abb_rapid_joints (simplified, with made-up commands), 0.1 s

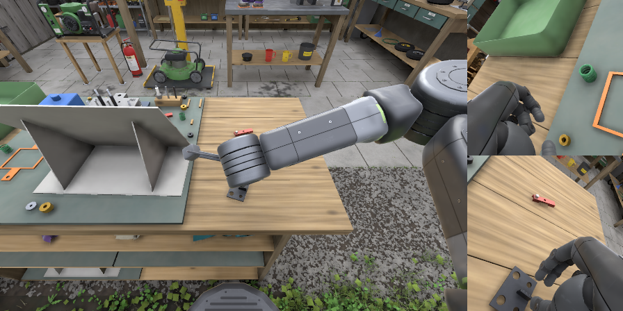R joints 103 18 -104 123 60 -94 120, 398 -24 63, -1 0 -100, 97 -25 -1, 20, tips 15 30 125, 23 64 126, 7 65 125, -10 40 66, -22 40 60. L joints 95 82 -99 55 76 -51 31, 432 772 52, 0 0 -100, -64 -77 0, 14, tips 17 -27 107, 18 -67 107, 6 -43 75, -10 -40 66, -21 -39 60. Torso joints 272. Base. Head 0 45. Camera 101 5 490, 66 0 -75, 0 -100 0
T_ROB_R: MoveAbsJ [103.3,18.0,-103.6,122.6,60.5,-94.4,120.5], v10, fine, tool0;
T_ROB_R: g_MoveTo 19.7;
T_ROB_R: Set_thumb [15.1,29.8,124.5];
T_ROB_R: Set_index [23.4,64.4,125.6];
T_ROB_R: Set_middle [6.6,64.6,125.3];
T_ROB_R: Set_ring [-10.0,40.3,66.2];
T_ROB_R: Set_little [-21.7,39.6,59.6];
T_ROB_L: MoveAbsJ [95.4,81.8,-99.3,55.3,76.3,-51.1,30.6], v10, fine, tool0;
T_ROB_L: g_MoveTo 13.9;
T_ROB_L: Set_thumb [17.1,-26.5,106.8];
T_ROB_L: Set_index [17.5,-67.4,107.3];
T_ROB_L: Set_middle [6.1,-43.5,74.5];
T_ROB_L: Set_ring [-9.7,-39.9,65.7];
T_ROB_L: Set_little [-21.4,-39.1,60.0];
Set_torso [272.1];
Set_base [0.0,0.0,0.0];
Set_head [0.0,45.1];

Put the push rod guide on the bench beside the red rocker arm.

T_ROB_R: MoveAbsJ [101.8,17.0,-104.8,122.0,58.6,-94.6,121.9], v100, fine, tool0;
T_ROB_R: Set_thumb [15.0,29.7,124.5];
T_ROB_R: Set_middle [6.6,64.8,125.3];
T_ROB_R: Set_ring [-10.1,40.4,66.8];
T_ROB_R: Set_little [-21.4,39.6,59.7];
T_ROB_L: MoveAbsJ [97.7,81.2,-105.7,54.7,78.5,-48.1,31.5], v300, fine, tool0;
T_ROB_L: g_MoveTo 14.1;
T_ROB_L: Set_thumb [17.1,-26.3,106.9];
T_ROB_L: Set_middle [6.1,-43.5,74.6];
T_ROB_L: Set_little [-21.3,-39.1,60.1];
Set_torso [273.0];
Set_base [0.0,-0.2,0.0];
